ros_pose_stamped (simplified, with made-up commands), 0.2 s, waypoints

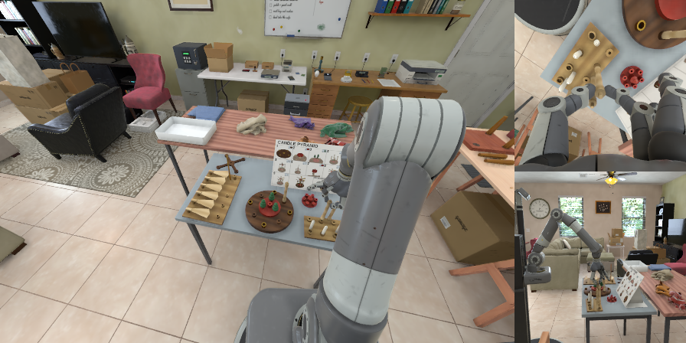R 526 -161 185, 5 3 -100, 87 50 5, 12, tips 0 -19 175, 30 105 172, 0 16 177, -30 107 171. Base. Head 1 44. Camera 22 158 862, 71 1 -70, 2 -100 0
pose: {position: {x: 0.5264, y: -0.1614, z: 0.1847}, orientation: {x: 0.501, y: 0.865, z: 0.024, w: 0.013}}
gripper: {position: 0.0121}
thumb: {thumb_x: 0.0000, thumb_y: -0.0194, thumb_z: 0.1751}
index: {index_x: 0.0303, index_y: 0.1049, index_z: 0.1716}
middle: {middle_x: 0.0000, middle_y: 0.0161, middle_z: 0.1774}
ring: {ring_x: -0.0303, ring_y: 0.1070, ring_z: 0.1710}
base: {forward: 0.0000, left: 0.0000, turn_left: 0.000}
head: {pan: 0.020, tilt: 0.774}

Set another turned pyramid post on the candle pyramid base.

pose: {position: {x: 0.5229, y: -0.1107, z: 0.2181}, orientation: {x: 0.494, y: 0.869, z: 0.023, w: 0.015}}
gripper: {position: 0.0000}
thumb: {thumb_x: 0.0000, thumb_y: 0.0048, thumb_z: 0.1644}
index: {index_x: 0.0303, index_y: 0.1005, index_z: 0.1746}
middle: {middle_x: 0.0000, middle_y: -0.0210, middle_z: 0.1576}
ring: {ring_x: -0.0303, ring_y: 0.1081, ring_z: 0.1700}
